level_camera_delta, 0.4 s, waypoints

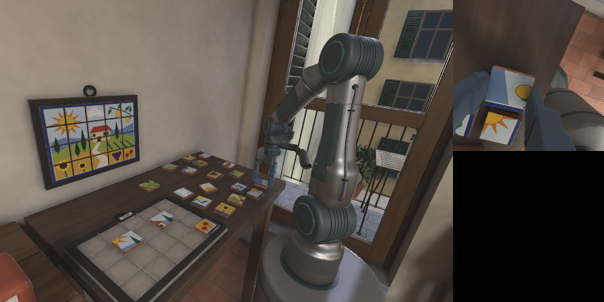R 224 442 854, 7 100 -4, 87 -8 -49, 55. Base. Camera 1332, 4 35 94, 99 -10 0

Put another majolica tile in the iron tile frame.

R476478480500522500494 B500500500
